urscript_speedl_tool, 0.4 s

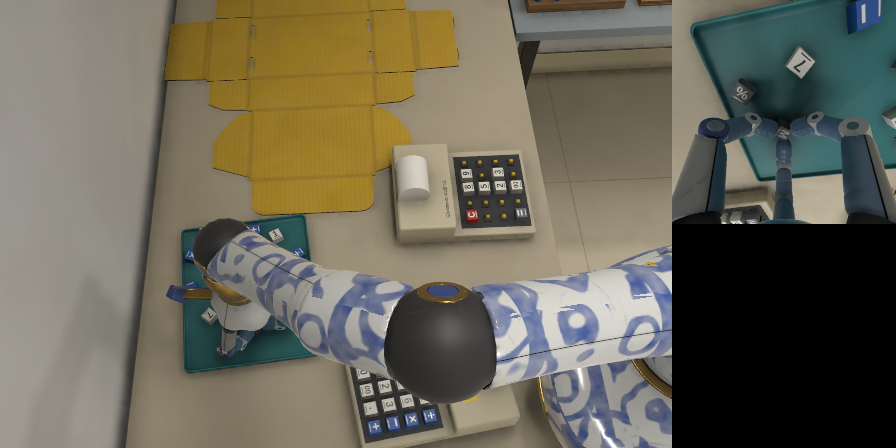R -159 964 353, -1 100 0, 53 0 85, 16, tips 0 -16 132, 15 8 133, -14 8 133. Base. Camera 974, -4 88 48, 100 4 0

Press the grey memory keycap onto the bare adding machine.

speedl(in_tool([-0.025, 0.038, -0.097, 0.00, 0.00, -0.30]), a=5)
rq_move(253)
set_thumb([0.000, 0.000, 0.000])
set_index([0.000, 0.000, 0.000])
set_middle([0.000, 0.000, 0.000])
set_base([0.000, 0.000, 0.000])
